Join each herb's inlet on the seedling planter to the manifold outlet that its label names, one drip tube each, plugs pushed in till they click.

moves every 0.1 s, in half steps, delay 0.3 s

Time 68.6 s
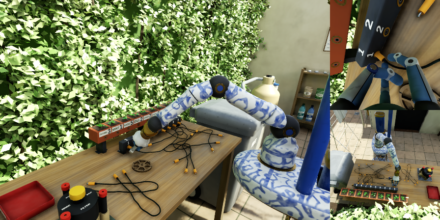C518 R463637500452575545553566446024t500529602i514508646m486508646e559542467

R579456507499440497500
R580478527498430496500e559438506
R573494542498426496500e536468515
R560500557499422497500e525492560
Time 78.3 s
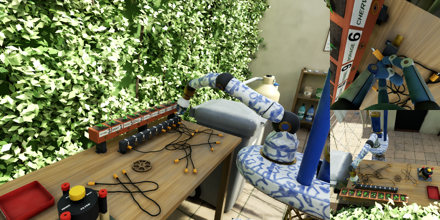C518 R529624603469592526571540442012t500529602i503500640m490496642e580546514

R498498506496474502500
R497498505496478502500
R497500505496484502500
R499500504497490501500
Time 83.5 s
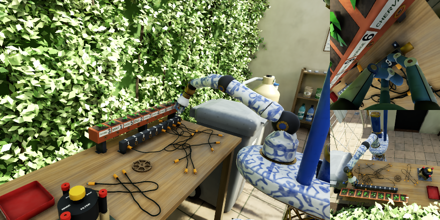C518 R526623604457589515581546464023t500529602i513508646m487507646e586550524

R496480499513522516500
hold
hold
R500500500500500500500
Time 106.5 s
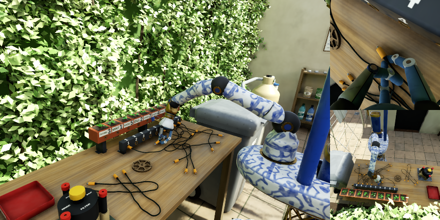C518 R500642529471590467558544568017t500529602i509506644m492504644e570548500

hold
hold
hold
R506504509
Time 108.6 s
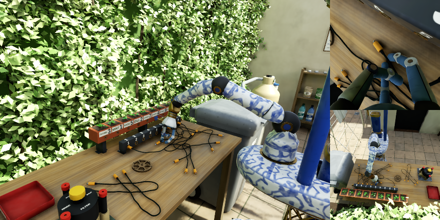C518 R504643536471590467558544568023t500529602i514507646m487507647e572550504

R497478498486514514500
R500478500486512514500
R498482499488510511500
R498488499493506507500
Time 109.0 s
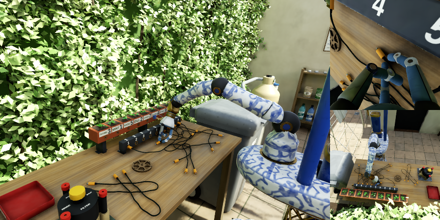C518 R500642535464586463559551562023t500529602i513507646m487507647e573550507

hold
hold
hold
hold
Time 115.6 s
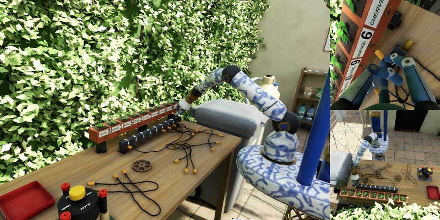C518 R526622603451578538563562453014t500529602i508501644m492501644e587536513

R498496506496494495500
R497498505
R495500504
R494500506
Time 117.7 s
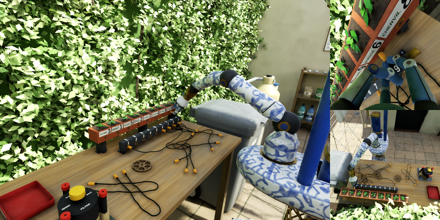C518 R522620609449579534567561458019t500529602i507509645m491508645e586542518

hold
hold
hold
hold
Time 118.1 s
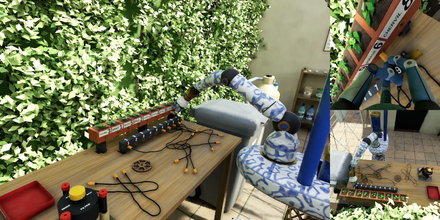C518 R522620609446576536564565459021t500529602i507511645m491510646e587541518

hold
hold
R487494508
R481490511
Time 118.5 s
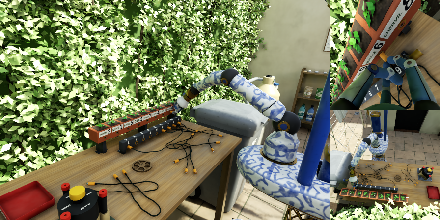C518 R522620609446576536564565459021t500529602i507511645m490510646e587541518

R479490513
R477490516
R476492518
R476494518
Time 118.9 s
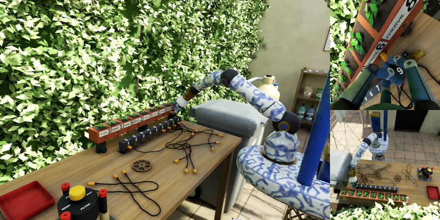C518 R521619609446576536564564459023t500529602i507512646m490511646e586542518

R476496518
R477496516
hold
R482500512
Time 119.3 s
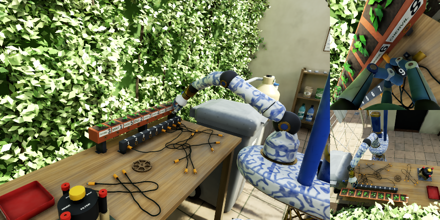C518 R520618610447577535565564458031t500529602i506519646m489518647e585544519

R492506504
R506512494
R515512488
R518510488
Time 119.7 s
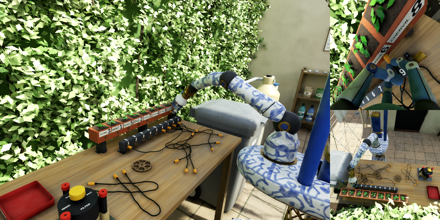C518 R519618611447577535565563458033t500529602i506521646m489520647e585544519

R513504492502498501500i487492491m515494491
Ri488497493m514500493
Ri489500494
hold
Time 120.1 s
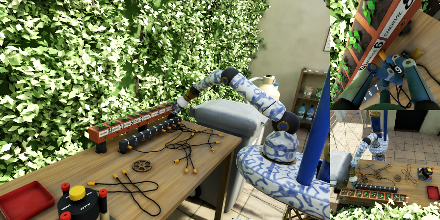C518 R522620608446576536564565459015t500529602i507505645m491504645e587539518

Ri506504500m496503499
Ri513507501m489507499
Ri512506499m488506498
Ri511505501m488506499
Ri501500502m499501502
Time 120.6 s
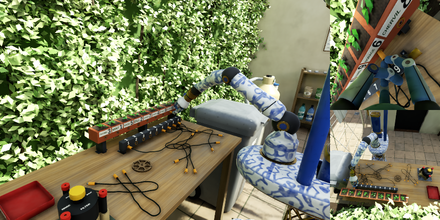C518 R523620608445576536564565460015t500529602i507505643m491503644e588539518

Ri497498503m504500503
Rm507498503
Rm505499502
Rm503499501
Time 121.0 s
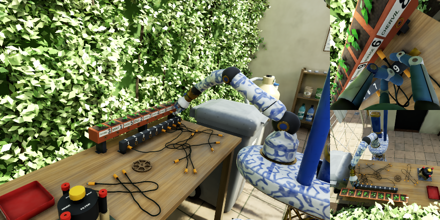C518 R523620608446576536564565460032t500529602i518510645m480509644e588538518

hold
hold
R523486477501500498500
R546472449505498496500
R548472421511490495500
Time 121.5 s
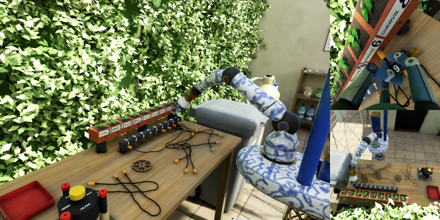C518 R523620608446576536564565460025t500529602i514508646m486508646e588538518

R540486404513480492500
R528496394513472492500
R520502388514468493500
R514508389516464494500
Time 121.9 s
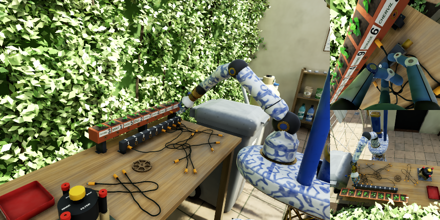C518 R531616598446575538567566465024t500529602i514508646m486508646e595526512

R511512390516458494500
R510512391514452497500
R509512390510448499500
R508512395507444500500
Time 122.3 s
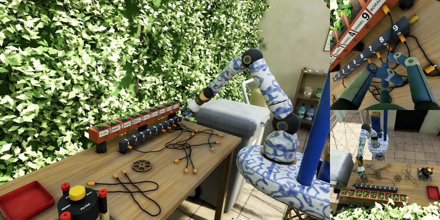C518 R536616574441573534575565489024t500529602i514508646m486508646e607514505

R507512396504440498500
R508512399501438498500
R508512399497436498500
R506510401494432494500
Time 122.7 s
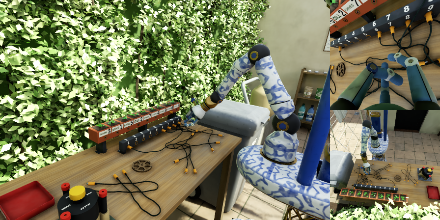C518 R538619550433572517574563524024t500529602i514508646m486508646e610509499

R505510402494432491500e478510500
R505512402491432489500e469512499
R505510402492432487500e465516498
R505510402491434484500
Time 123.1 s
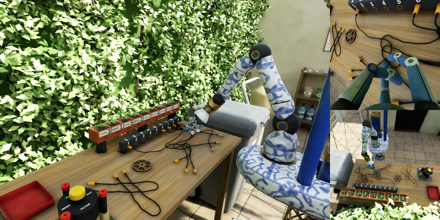C518 R539621527434574485556562556024t500529602i514508646m486508646e611509499

R504510401493436481500
R504514401496438481500
R502516400498442482500
R502522407497452483500
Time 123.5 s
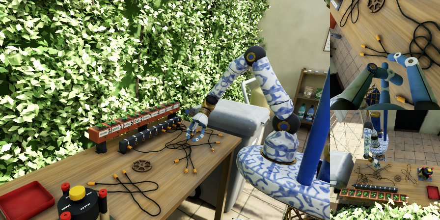C518 R541623505457577453528561574024t500529602i514508646m486508646e604512498

R502528417499462487500
R501534441498476492500
R503536463499490494500
R501524484
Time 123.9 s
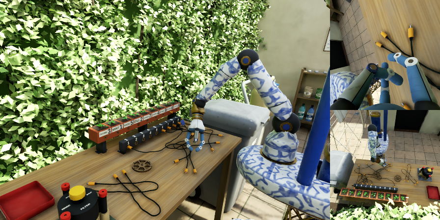C518 R543628483492580440504560580024t500529602i514508646m486508646e594516493

R501508496
R501500498500500500500
hold
hold
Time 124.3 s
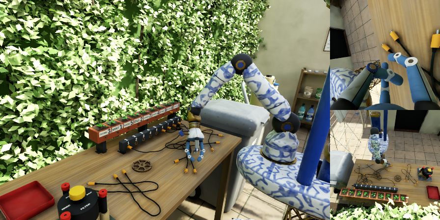C518 R544634473503580440497560580024t500529602i514508646m486508646e588520491

hold
R493512488507498500500
R488526478513496502500
R488532475513496502500
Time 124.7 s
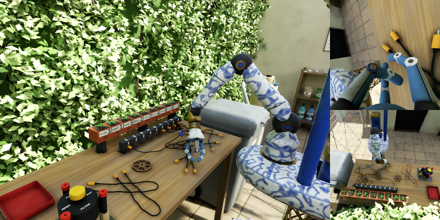C518 R544635473503580440497560580024t500529602i514508646m486508646e588520490

R492530480510498499500
R496528485
R498522492502500501500
R501512496
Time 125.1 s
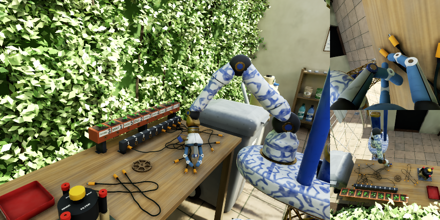C518 R542640469504584446495554584024t500529602i514508646m486508646e585521487

Ri500500501
Ri500502502m500502501
Ri500503503m500504502
Ri498503503m502503502
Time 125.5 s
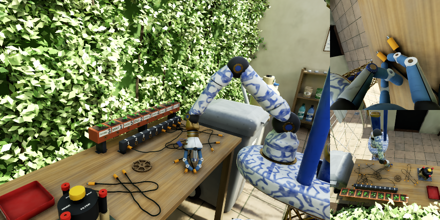C518 R541644467504585448495553585023t500529602i513506646m487506646e583523486

Ri479490485m521490486
Ri477489484m523489484
Ri481491486m519490486
Ri483498491m517497490
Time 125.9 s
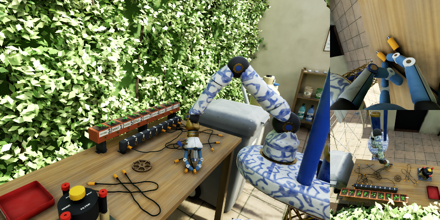C518 R541644467503585448495552585021t500529602i511506647m488506647e583523486

hold
Ri484500492
hold
hold
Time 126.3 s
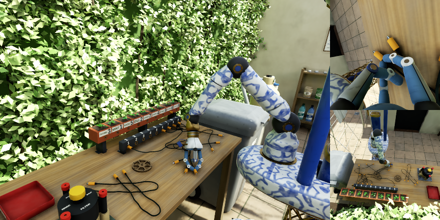C518 R541644467504585448495553585014t500529602i508499643m491500643e583524486

hold
R499466502497502498500
R496432507493508493500
R485418519486524488500
R470422530482540488500
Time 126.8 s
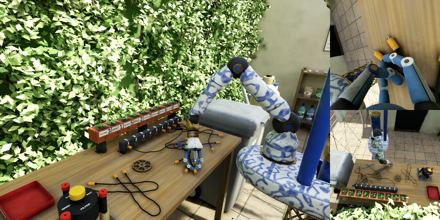C518 R541644467504585448495553585014t500529602i508499643m491500643e583524486

R456442548478554490500
R447462558476562493500
R443480560476566496500
R444492559481570499500
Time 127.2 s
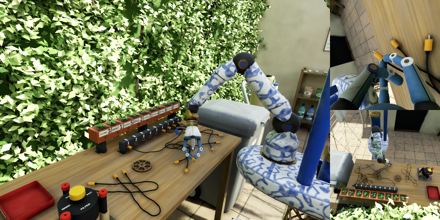C518 R537628470499580440513560579014t500529602i508499643m491500643e589518487

R447498558486574503500
R448500556491576503500
R448500552495576504500e514486493
R447502551499576502500
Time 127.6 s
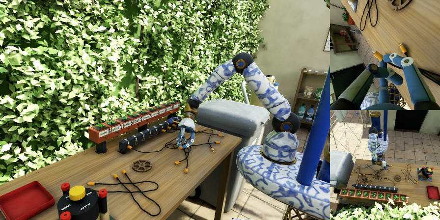C518 R524622483470570435549570552014t500529602i508499643m492500643e591519495

R448504549504578498500
R448504549509578494500
R448506549511576488500
R445510550511576483500
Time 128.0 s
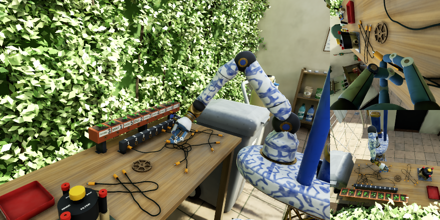C518 R511622495437565458567573514014t500529602i508499643m492500643e593517495

R446518548510574478500
R445526545510570475500
R449534540507560476500
R456544533505550479500
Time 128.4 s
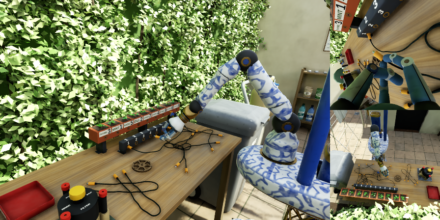C518 R499624508431572502570568478014t500529602i508499643m492500643e591516486

R468548522504532483500
R479544513502514489500
R490526508
R498510503501502498500
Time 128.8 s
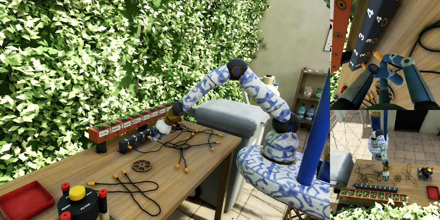C518 R489632518452582531564557449014t500529602i508499643m492500643e578527481

hold
hold
hold
R497498505498502499500
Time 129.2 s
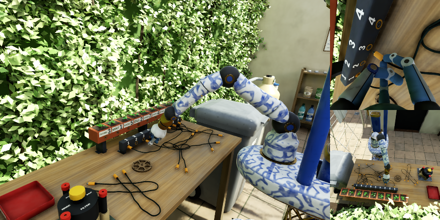C518 R486638520459584535564554445014t500529602i508499643m492500643e573534481

R491496511496506495500
R488496511
R489498509
R490498508
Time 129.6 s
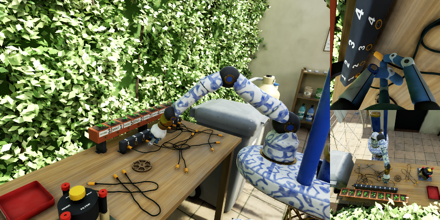C518 R486638520459584535564554445014t500529602i508499643m492500643e573534482

R490500508
R491498506
R493496507
R494498506
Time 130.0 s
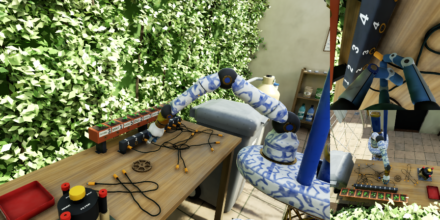C518 R483638522462586535563552443014t500529602i508499643m492500643e572537485

hold
hold
hold
hold
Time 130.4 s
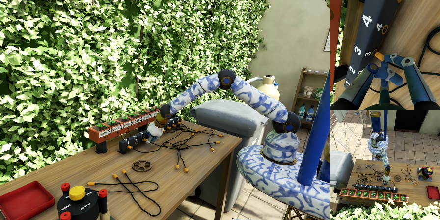C518 R482637523462586535564552443014t500529602i508501643m492503643e572538486

R493496507506500509500
R489494509512500515500
R487494508515500517500
R486496510513500516500
R482492512508500513500i483493490m516491489
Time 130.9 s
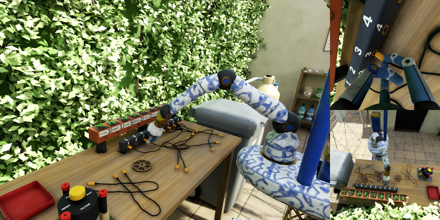C518 R482637523460584536562554443015t500529602i508502644m492504643e571538485

R479492517i483491489
R478494519i483490490m516489489
R478496519
R475492519
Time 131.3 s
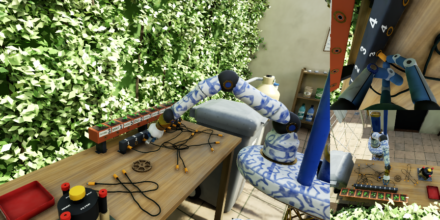C518 R480636524452576543556564448019t500529602i509508645m492509644e570538475

R474494521
R474496521
R475498519
hold
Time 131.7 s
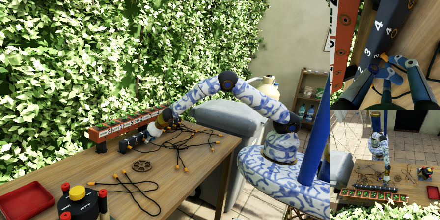C518 R478635525452577543556564448025t500529602i510513646m493514645e570538477

R479500517
R492506509
R506512499
R514514493
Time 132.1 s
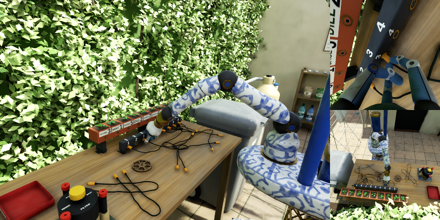C518 R478634526453577543557564448029t500529602i510517646m493517645e570539479

R517512492
R513506494i484494491m517493489
Ri486499493m518498490
Ri487502494
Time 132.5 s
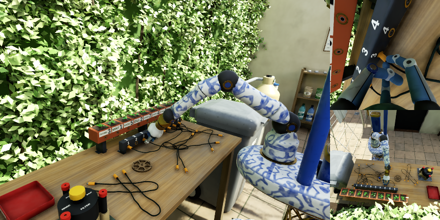C518 R480636524451576543556565448017t500529602i508505644m491506644e570538474

hold
Ri505503501m499502498
Ri513508501m489506498
Ri511507499
Ri512507500m488507498
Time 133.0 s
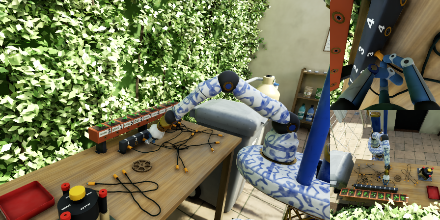C518 R481637524450575543555566449014t500529602i507500643m490501644e569538471

Ri502502502m498503503
Ri497501503m504501504
Rm508499503
Ri495500501m506499502
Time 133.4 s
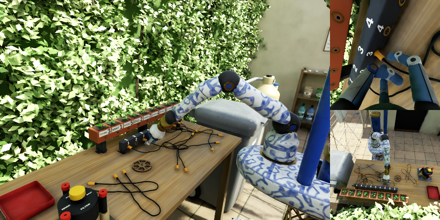C518 R482637524451575543555566449029t500529602i517506643m481507641e570537471

Ri497500501m504499502
hold
Rm501500501
hold
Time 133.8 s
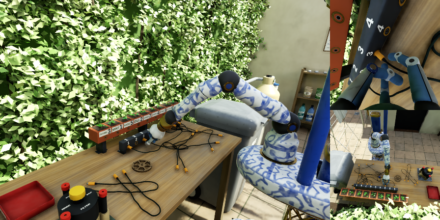C518 R482637524451575543555566449026t500529602i515508646m485508645e570537471

hold
R518476483
R537450467
R549432456
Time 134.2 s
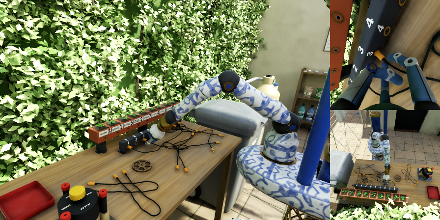C518 R482637524451575543555566449024t500529602i513508647m486508647e570537471

R554428452
R556430453
R551440460
R530466477
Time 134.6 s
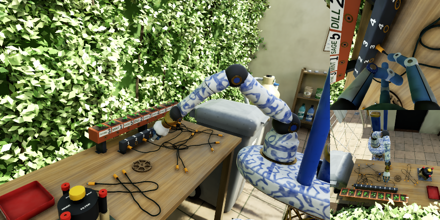C518 R488628518450575543555566449024t500529602i513508647m487508647e577528465

hold
R500500500
hold
hold
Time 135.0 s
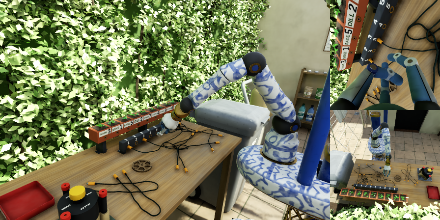C518 R498615510450575543555566449024t500529602i513508647m487508647e588517461

B500504500
B500511500
R499500497501500498500 B500518500
B500525500
